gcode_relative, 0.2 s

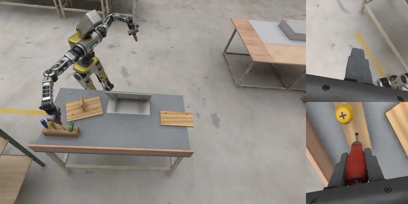R 265 -741 218, 1 0 -100, -34 94 0, 27. L 367 397 310, 54 -20 -82, -34 -94 0, 0. Base. Camera 1105 -1133 1437, -17 58 -79, 91 39 10

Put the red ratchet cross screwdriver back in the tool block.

T1 G91 G1 X0.5 Y-0.3 Z-4.5 A-0.2 B0.3 C0.0 S0.0
T2 G91 G1 X0.0 Y0.0 Z0.0 A0.0 B0.0 C0.0 S0.1
